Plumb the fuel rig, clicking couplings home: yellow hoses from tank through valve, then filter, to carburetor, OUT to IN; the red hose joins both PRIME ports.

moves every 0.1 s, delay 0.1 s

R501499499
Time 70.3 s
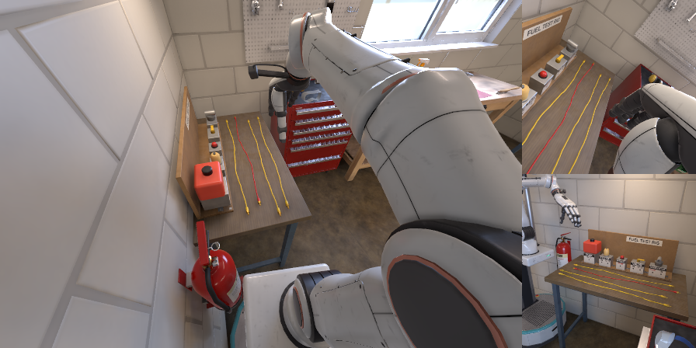C547 R510583388500600501486499599136t521485675i530648677m506649678r482650673l460647646e534531254

Ri499500500m500497500
Ri497500500m500473498r500485502l500497502
R500500500i494500500m501438479r501441491l502469509
Ri493500499m502425446r502417458l509424494
Rm503448440r503433425l510416454
Rm502479459r502471437l506449436
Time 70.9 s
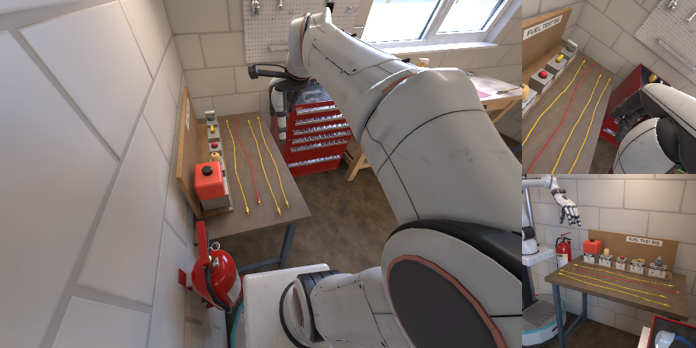C547 R510583388500600500486500599109t521484675i524647677m507582652r483586659l464605654e534531254

Rm501496485l501487453
Rm500499491r501500493l500501482
Rr501500497l500502494
Rl501501496 B500498502
B500494507
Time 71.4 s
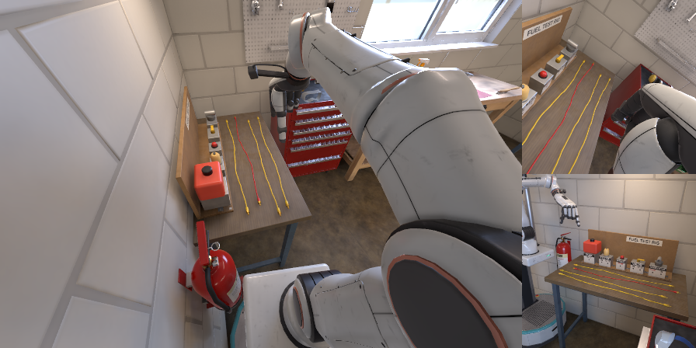C547 R510583388500600501486499599097t521484675i522643678m509562607r486557596l469555588e534531254

Rl501500498 B500487514
B499480522
B499474529
B500468535
B500462541
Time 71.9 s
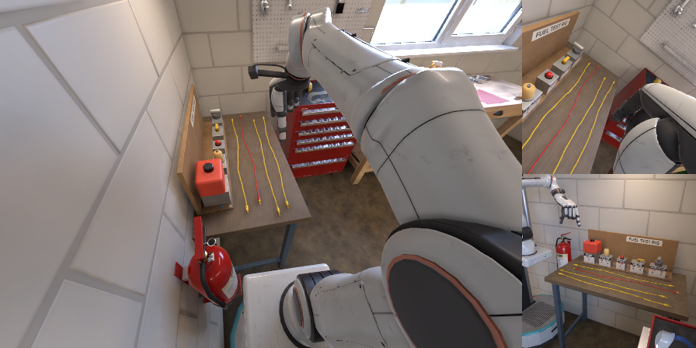C547 R510583388500600500486500599097t521484675i522643678m509562606r486557594l470555585e534531254

B500456548
B501452553
B501447559
B501443564
B501438568
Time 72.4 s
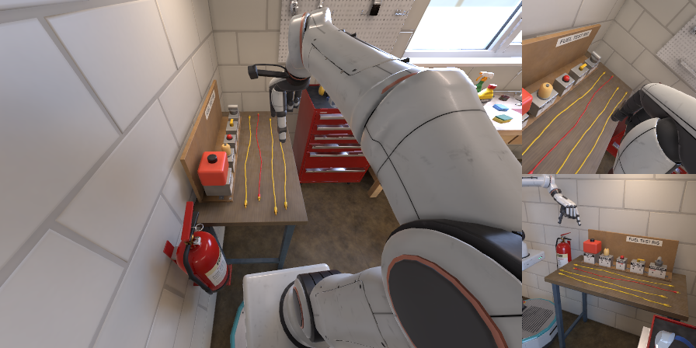C547 R510583388500600501486499599097t521484675i522643678m509562606r486557594l470555585e534531254

B502435571
B502433574
B503430578
B503430578
B503428580
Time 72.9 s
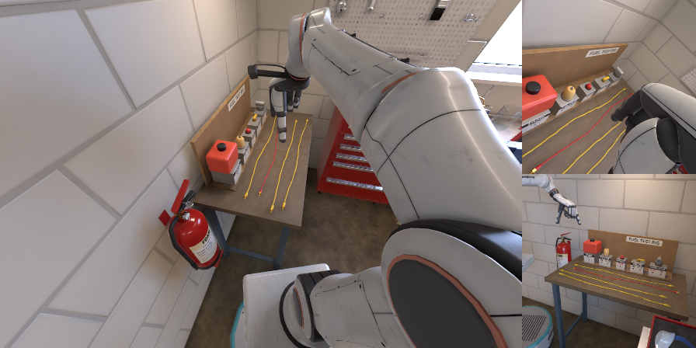C547 R510583388500600501486499599097t521484675i522643678m509562606r486557594l470555585e534531254

B502427581
B502426582
B503427581
B503430577
B502432576
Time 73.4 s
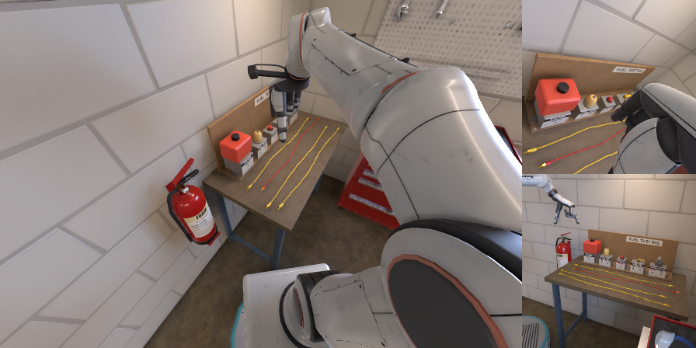C547 R510583388500600501486499599097t521484675i522643678m509562606r486557594l470555585e533531254

B502435573
B502436572
B501439567
B501444561
B501449557
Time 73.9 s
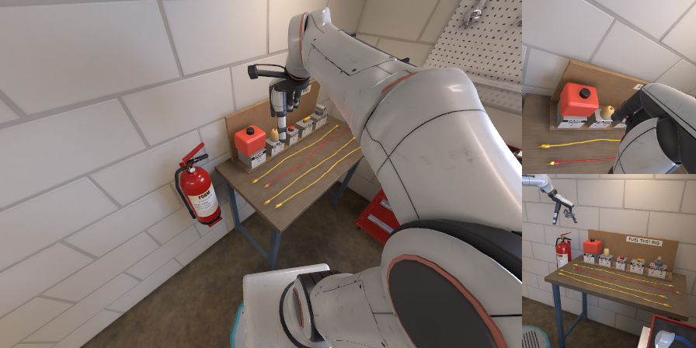C547 R510583388500600501486499599097t521484675i522643678m509562606r486557594l470555585e537531254

B501455551
B500459546
B500465539
B499470533
B499477526
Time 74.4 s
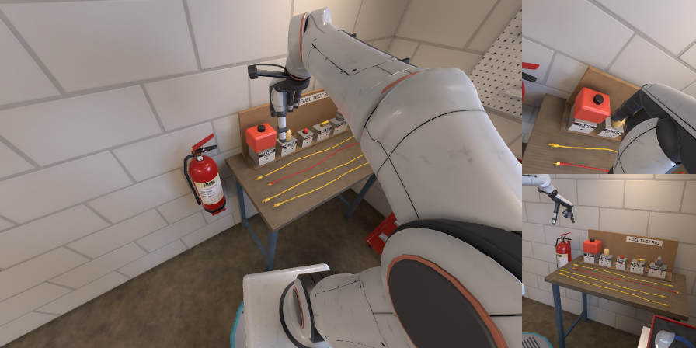C547 R510583388500600500486499599097t521484675i522643678m509562606r486557594l470555585e535531254

B500483519
B500490511
B500495505
B501495503
B504490504
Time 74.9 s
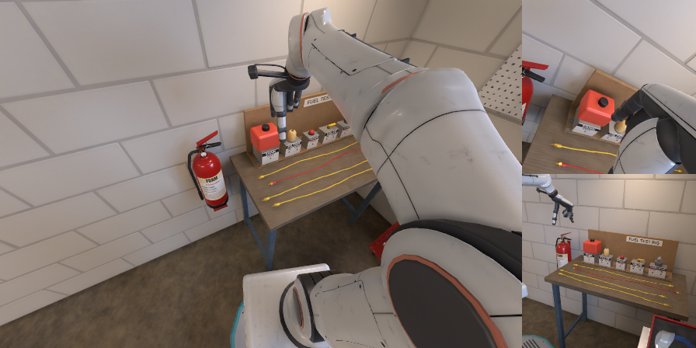C547 R510583388500600500486500599097t521484675i522643678m509562606r486557594l470555585e534531254

B508482507
B511475510
B514467513
B517462515
B520456518
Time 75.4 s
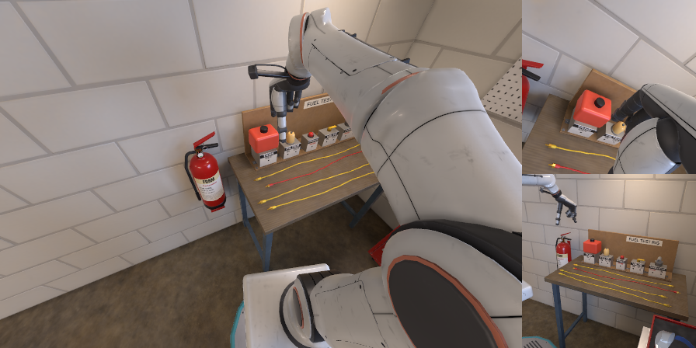C547 R511583388500600501486499599097t521484675i522643678m509562606r486557594l470555585e534531254

B521451520
B524445522
B526442524
B527440525
B528437526
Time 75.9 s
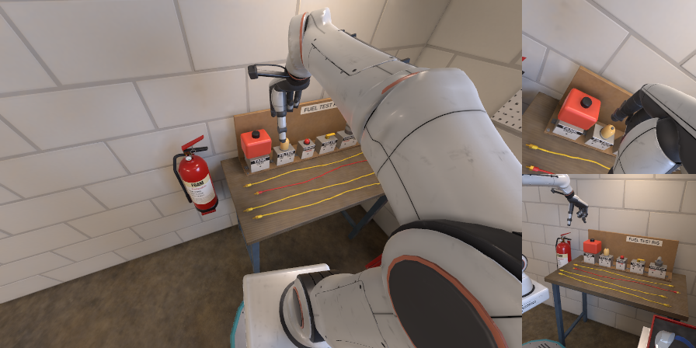C547 R510583388500600501486499599097t521484675i522643678m509562606r486557594l470555585e534531254

B529435527
B529435527
B529436526
B528437526
B527440525
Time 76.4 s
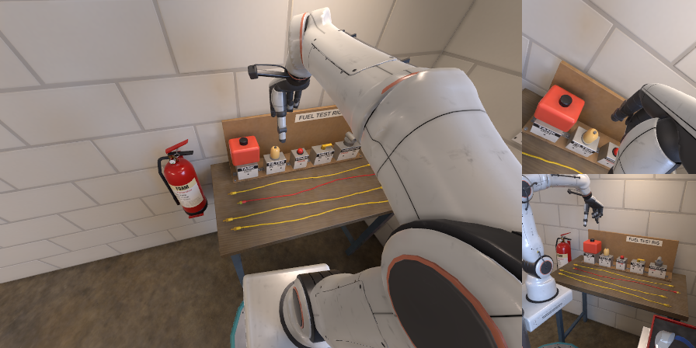C547 R510583388500600501486499599097t521484675i522643678m509562606r486557594l470555585e537531256

B526442524
B524446522
B523449521
B520455519
B517461516
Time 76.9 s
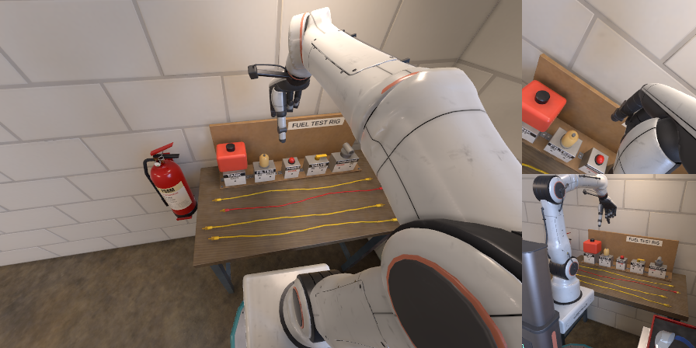C547 R510583388500600500486499599097t521484675i522643678m509562606r486557594l470555585e536531255

B514467513
B511474511
B508481508
B505488505
hold
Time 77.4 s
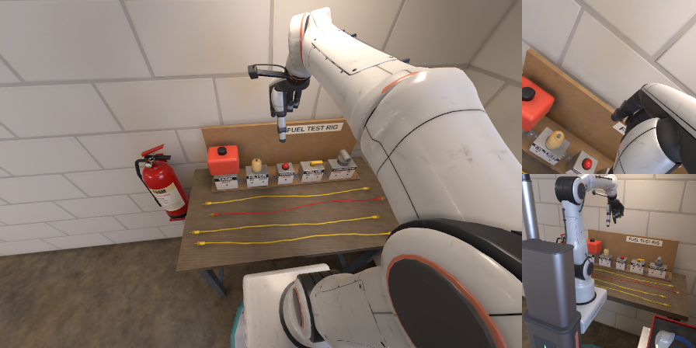C547 R510583388500600500486500599097t521484675i522643678m509562606r486557594l470555585e533531254

hold
hold
hold
hold
hold
R501502499
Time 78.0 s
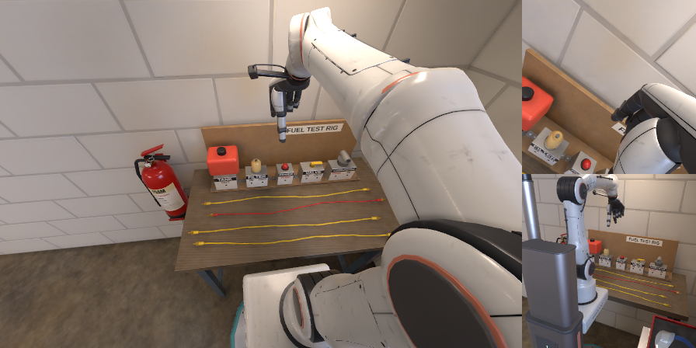C547 R510583388500600501486499599097t521484675i522643678m509562606r486557594l470555585e534531254

R501507499e500508500
R500513500e500515500
R500519500e500520501
R500522500e500521500
R501527499e500522499
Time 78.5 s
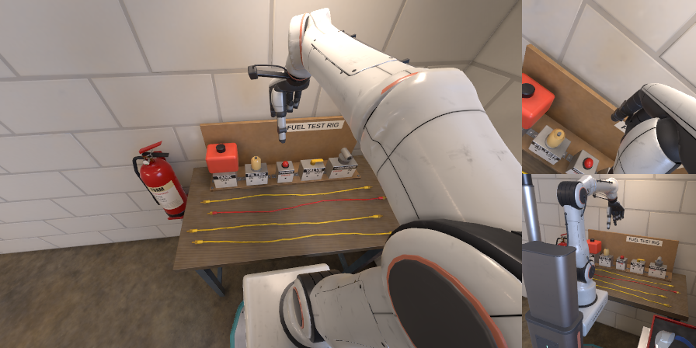C547 R510583388500600501486499599097t521484675i522643678m509562606r486557594l470555585e534531254

R501525499e500521499
R501522499e500521500
R500519500e500521500
R500519500e500521500
R501520499e500521500
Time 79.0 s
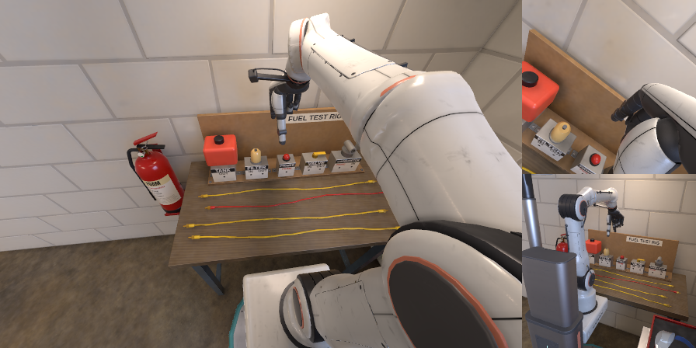C547 R510585388500600501486499599097t521484675i522643678m509562606r486557594l470555585e534531254

R501519499e500520500
R501518500e500520500
R500520500e500520500
R500520499e500520500
R500520499e500520500
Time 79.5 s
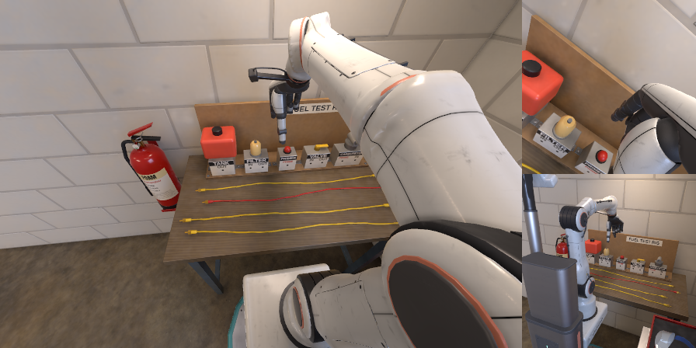C547 R510585388500600501486499599097t521484675i522643678m509562606r486557594l470555585e534531254

R501519500e500521500
R501520500e500521500
R501520499e500521500
R500520499e500521500
R500519500e500521500
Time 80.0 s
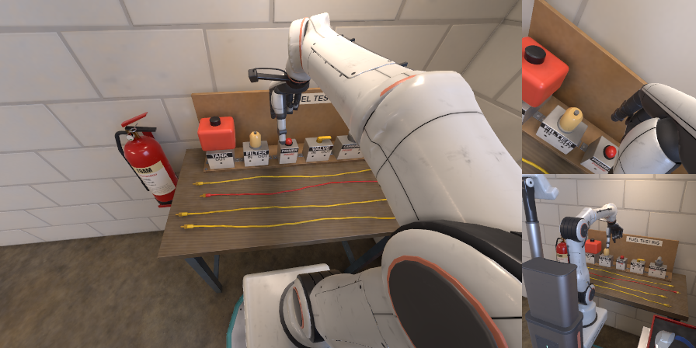C547 R510585388500600500486500599097t521484675i522643678m509562606r486557594l470555585e534531253

R500519500e500521501
R501514500e500521501
R501508499e500514500
R501503499
hold
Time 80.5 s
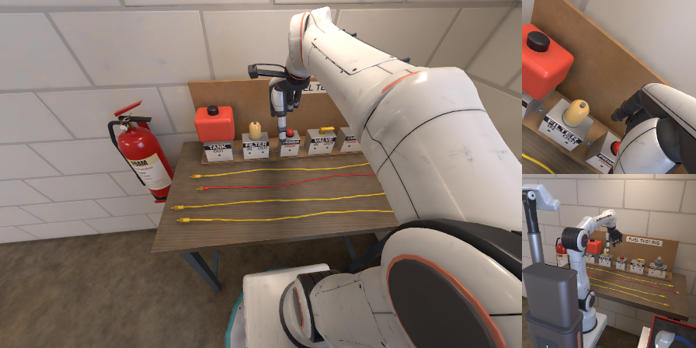C547 R510583388500600500486500599097t521484675i522643678m509562606r486557594l470555585e534531254

hold
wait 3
E498499
hold
hold
hold
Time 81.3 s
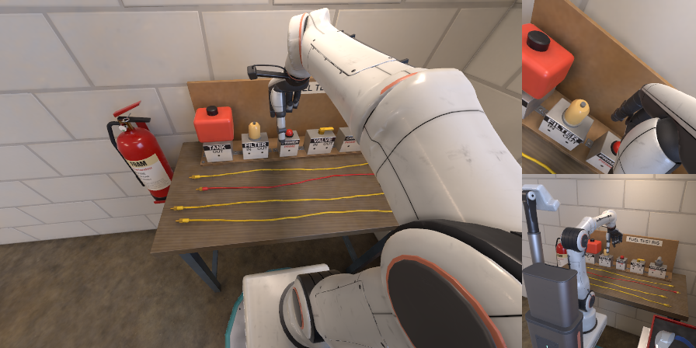C547 R509583388500600501485499599097t521484675i522643678m509562606r486557594l470555585e534531254

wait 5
R490504494500500501500t500505501i500496500
R478509487t500511501i500491500
R465514479499501503500t500514501i500492499
R457517473498501505500t500513500i500494498
R453520470497501506500t500512500i500493499
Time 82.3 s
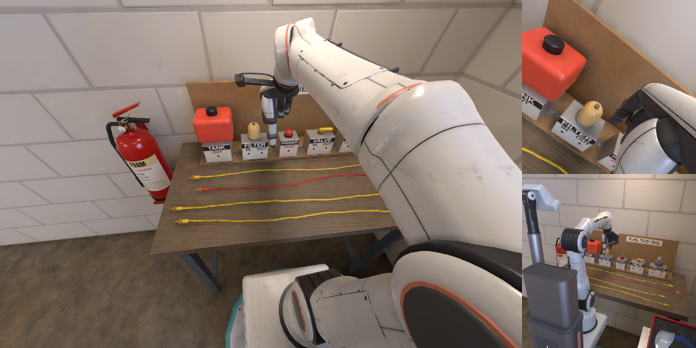C547 R500587383497600500486500599081t522496677i522633679m509562606r486557594l470555585e536532251

R454520468497501506500t500512500i500488500
R455519466497501506500t500512500i500487500
R457518464498501506500t500511500i500487499
R458518462497501506500t500509498i499487490
R460518461497501507500t500509493i501488483
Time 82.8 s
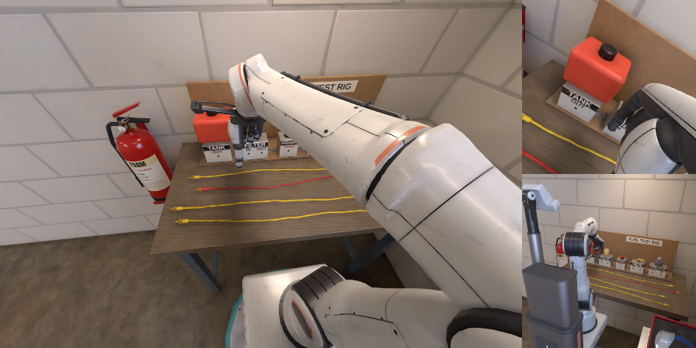C547 R475597364488599496488503599053t522515677i522616678m509562606r486557594l470555585e544533245

R462517458497500507500t500510486i502489482
R465517455497500506500t500507487i502490489
R466518455497501506500i501490496
R468521456497501507500t502507491i501494499
R471528459496501507500t502512493i500495500
